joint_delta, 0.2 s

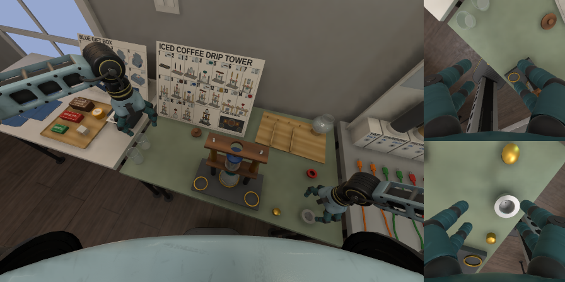R joints 65 93 -118 119 -121 44 30, 246 -397 832, -1 1 -100, -99 -16 1, 70, tips 19 -43 131, 19 43 131, -19 43 131, -19 -43 131. L joints 89 57 -94 106 -91 86 -11, 463 238 1052, 0 0 -100, 50 -87 0, 62, tips 19 39 131, 19 -39 131, -19 -39 131, -19 39 131. Torso joints 809. Base. Head 0 58. Camera 121 -1 1495, 53 0 -85, 0 -100 0

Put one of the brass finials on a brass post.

R459506482400544401255500t500500500i500500500m500500500r500500500 L500499500499500500500501t500500500i500500500m500500500r500500500 B500500500 E499499
